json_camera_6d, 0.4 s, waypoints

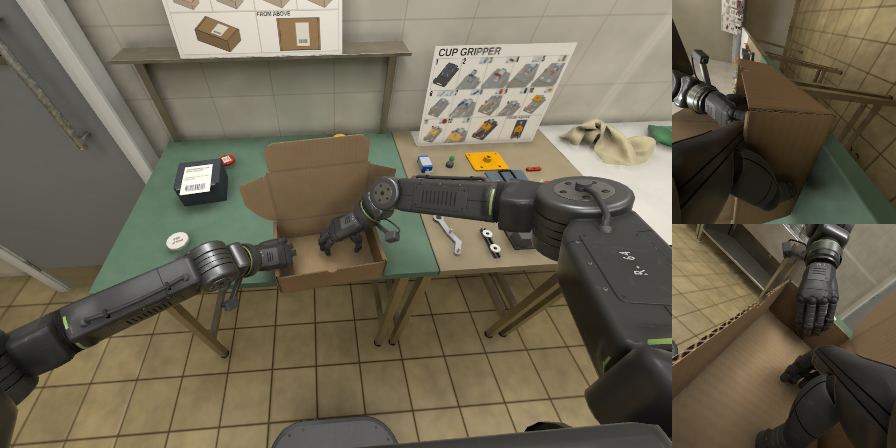R 15 66 690, -1 64 77, -99 7 -7, 60, tips 12 3 104, 16 73 106, 3 79 105, -11 80 102, -24 81 90. L -133 83 665, -11 7 99, -98 14 -12, 6, tips 9 -29 104, 18 -47 104, 3 -48 104, -11 -47 102, -23 -48 92. Base. Camera 1438, 0 -64 -77
{"right": {"position": [0.015, 0.066, 0.690], "rotation": [0.100, 0.769, -0.631, -0.995, 0.069, -0.074], "gripper": 0.060, "thumb": [0.012, 0.003, 0.104], "index": [0.016, 0.073, 0.106], "middle": [0.003, 0.079, 0.105], "ring": [-0.011, 0.080, 0.102], "little": [-0.024, 0.081, 0.090]}, "left": {"position": [-0.133, 0.083, 0.665], "rotation": [0.151, 0.987, -0.051, -0.983, 0.145, -0.115], "gripper": 0.006, "thumb": [0.009, -0.029, 0.104], "index": [0.018, -0.047, 0.104], "middle": [0.003, -0.048, 0.104], "ring": [-0.011, -0.047, 0.102], "little": [-0.023, -0.048, 0.092]}, "base": [0.000, 0.000, 0.000]}

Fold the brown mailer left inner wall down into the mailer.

{"right": {"position": [0.016, 0.072, 0.697], "rotation": [0.103, 0.766, -0.635, -0.995, 0.079, -0.066], "gripper": 0.066, "thumb": [0.013, 0.001, 0.105], "index": [0.017, 0.079, 0.106], "middle": [0.003, 0.079, 0.105], "ring": [-0.011, 0.080, 0.102], "little": [-0.024, 0.080, 0.090]}, "left": {"position": [-0.135, 0.089, 0.673], "rotation": [0.150, 0.987, -0.057, -0.982, 0.142, -0.121], "gripper": 0.000, "thumb": [0.013, -0.047, 0.098], "index": [0.017, -0.041, 0.102], "middle": [0.003, -0.047, 0.103], "ring": [-0.010, -0.046, 0.101], "little": [-0.023, -0.047, 0.092]}, "base": [0.000, 0.000, 0.000]}
